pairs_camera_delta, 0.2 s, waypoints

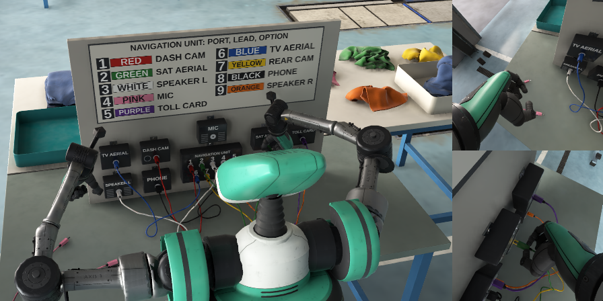R 145 9 1914, -49 59 64, 86 23 45, 2, tips 19 34 107, 18 57 108, 7 46 62, -10 43 56, -22 42 51. L -379 123 1600, 34 64 69, 88 4 -47, 10, tips 17 -29 106, 17 -65 108, 6 -44 74, -10 -40 66, -22 -40 59. Base. Camera 1272, 3 -82 -57

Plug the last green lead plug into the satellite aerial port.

R: position x=+0 y=-2 z=+2 rotation rx=+0.2 ry=+0.0 rz=+0.1 grip=-2 thumb thumb_x=+1 thumb_y=+11 thumb_z=-6 index index_x=+2 index_y=-8 index_z=-5 middle middle_x=+0 middle_y=+0 middle_z=-1 ring ring_x=+0 ring_y=+0 ring_z=+0 little little_x=+1 little_y=-1 little_z=+1 | L: position x=+0 y=+0 z=+0 grip=+1 thumb thumb_x=+0 thumb_y=+0 thumb_z=+0 index index_x=+0 index_y=-1 index_z=+1 middle middle_x=+0 middle_y=+0 middle_z=+0 ring ring_x=+0 ring_y=+0 ring_z=+0 little little_x=+0 little_y=+0 little_z=+0 | base forward=+0 left=+0 turn_left=+0.0
